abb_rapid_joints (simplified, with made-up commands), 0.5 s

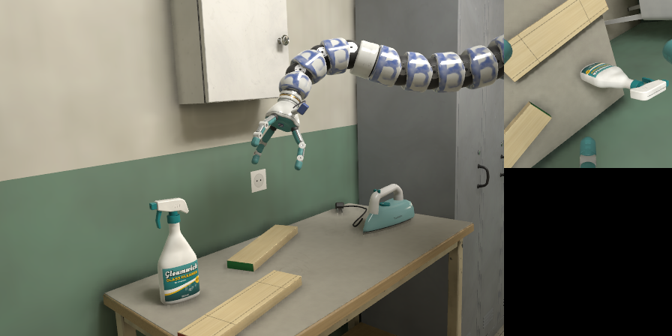R joints -30 22 -6 11 23 -30 3, 714 485 362, -4 57 -82, 76 55 35, 133, tips 0 -75 146, 64 37 146, -64 37 146. Torso joints 790. Camera -58 1285 517, 71 -68 -16, -70 -72 -6
MoveAbsJ [-29.6,22.5,-6.1,10.7,23.3,-29.7,2.6], v10, fine, tool0;
g_MoveTo 133.5;
Set_thumb [0.0,-75.4,146.4];
Set_index [64.5,37.2,146.5];
Set_middle [-64.4,37.2,146.5];
Set_torso [790.1];

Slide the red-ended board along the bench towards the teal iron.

MoveAbsJ [-31.5,22.3,-4.6,10.9,24.5,-29.7,2.2], v60, fine, tool0;
g_MoveTo 133.8;
Set_index [64.8,37.4,146.4];
Set_middle [-64.8,37.4,146.4];
Set_torso [765.5];
